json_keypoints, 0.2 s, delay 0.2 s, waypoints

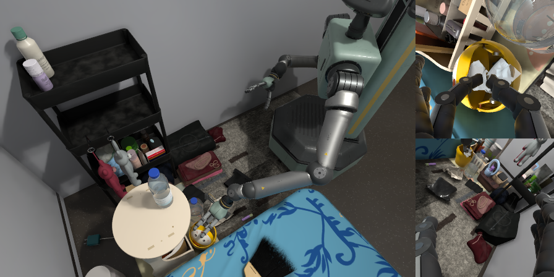R 391 18 368, 41 85 -34, 77 -12 63, 126, tips 0 -75 145, 23 74 147, 0 74 147, -23 74 147. L 525 709 159, 48 48 -74, -21 -75 -62, 0, tips 0 9 146, 23 -83 143, 0 -8 149, -23 -83 143. Camera 398 1082 1352, 16 -58 -80, -97 -24 -2
{"right": {"points": [342.1, -83.8, 408.5, 335.3, 26.6, 321.9, 447.3, 9.1, 414.0], "thumb": [0.0, -75.3, 145.1], "index": [23.0, 73.6, 146.7], "middle": [0.0, 73.6, 146.7], "ring": [-23.0, 73.6, 146.7]}, "left": {"points": [467.9, 652.0, 247.6, 523.3, 701.7, 152.9, 527.6, 716.7, 165.4], "thumb": [0.0, 9.0, 145.9], "index": [23.0, -83.0, 142.7], "middle": [0.0, -8.1, 148.7], "ring": [-23.0, -83.2, 142.6]}}

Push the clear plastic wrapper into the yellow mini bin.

{"right": {"points": [342.5, -84.2, 408.6, 335.6, 26.2, 322.0, 447.7, 8.7, 414.1]}, "left": {"points": [466.6, 650.0, 243.1, 523.5, 704.0, 151.8, 527.6, 718.5, 165.0], "thumb": [0.0, 0.4, 142.3], "index": [23.0, -84.3, 141.7], "middle": [0.0, 5.9, 142.7], "ring": [-23.0, -84.2, 141.7]}}
